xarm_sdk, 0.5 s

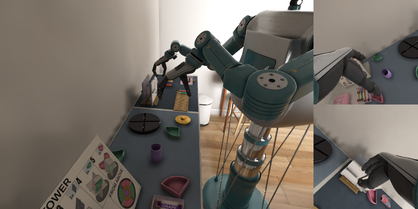R 477 -489 1037, 0 0 -100, 98 -21 0, 29, tips 15 24 124, 24 68 126, 6 69 125. L 469 61 1152, 0 0 -100, -100 0 0, 96, tips 15 12 123, 23 -106 124, 6 -106 125. Base. Camera 587 681 1465, -6 -87 -49, -100 8 -2
right.set_servo_cartesian([476.7, -489.2, 1036.8, -179.8, -0.2, 77.9])
right.set_gripper_position(260)
right.move_thumb(15.2, 24.0, 124.4)
right.move_index(23.7, 68.1, 125.5)
right.move_middle(6.1, 68.6, 125.3)
left.set_servo_cartesian([468.8, 61.1, 1152.2, -180.0, 0.0, -90.0])
left.set_gripper_position(850)
left.move_thumb(15.2, 12.0, 123.1)
left.move_index(23.3, -105.5, 124.3)
left.move_middle(6.0, -106.2, 125.3)
base.move(0.0, 0.0, 0.0)

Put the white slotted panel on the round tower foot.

right.set_servo_cartesian([508.6, -561.7, 1023.6, -180.0, 0.2, 74.1])
right.set_gripper_position(257)
right.move_thumb(15.2, 24.7, 124.5)
right.move_index(23.9, 69.0, 124.7)
right.move_middle(6.1, 68.8, 125.5)
